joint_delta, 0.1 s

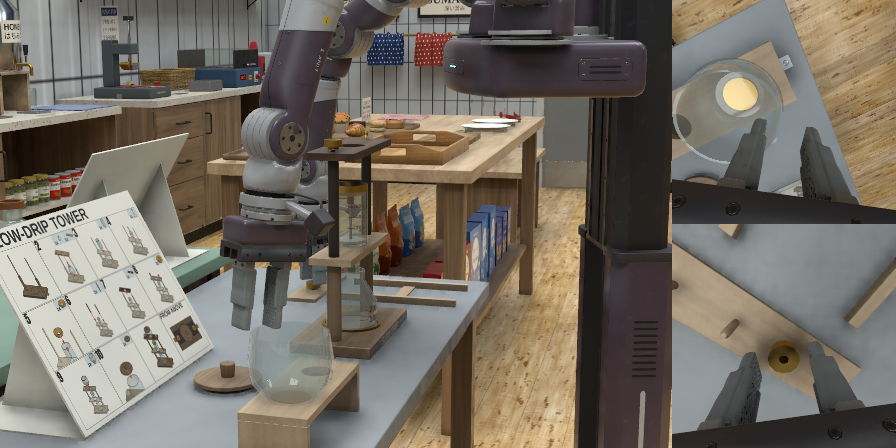R joints 32 90 23 57 0 10 -59, 377 -383 35, 0 0 -100, -46 89 0, 47. L joints 37 67 22 69 2 14 -92, 437 467 181, 11 8 -99, 79 59 14, 34. Torso joints 912. Base. Camera 354 1727 527, -1 -98 -18, -100 1 -1

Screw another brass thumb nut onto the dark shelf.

R499525492479500502501500 B500500500
